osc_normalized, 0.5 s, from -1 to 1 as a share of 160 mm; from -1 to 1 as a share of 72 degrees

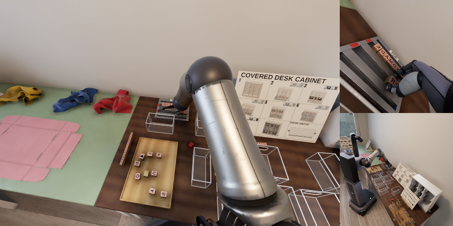R 592 -251 32, 3 -1 -100, 87 -48 4, 12, tips 13 22 105, 13 55 106, 6 38 53, -8 36 46. Base. Head -20 49. Camera 125 -28 612, 62 -22 -76, -34 -94 0

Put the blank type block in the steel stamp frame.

[-0.035, 0.038, 0.347, 0.001, 0.001, 0.000, 0.54, -0.001, -0.016, 0.001, -0.001, 0.027, 0.001, -0.006, -0.002, 0.040, 0.000, -0.018, 0.039, 0.000, 0.000, 0.000, 0.000, 0.000]
